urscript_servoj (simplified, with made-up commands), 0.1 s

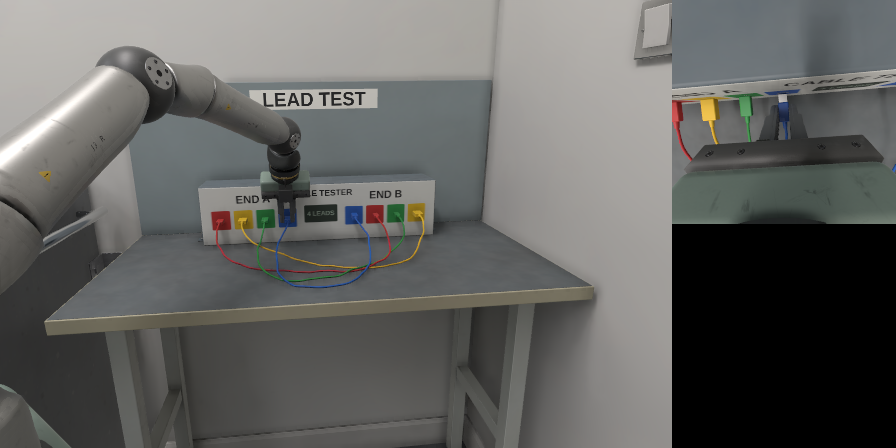R joints -28 55 -23 58 38 51 -44, 755 266 76, 31 29 -91, 68 -74 0, 14. Torso joints 426. Camera 15 -432 334, 77 57 -27, 59 -81 -2
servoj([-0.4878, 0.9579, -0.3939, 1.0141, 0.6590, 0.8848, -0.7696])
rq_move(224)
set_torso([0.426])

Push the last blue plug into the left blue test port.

servoj([-0.4816, 0.9844, -0.3932, 0.9623, 0.6581, 0.9085, -0.7494])
rq_move(254)
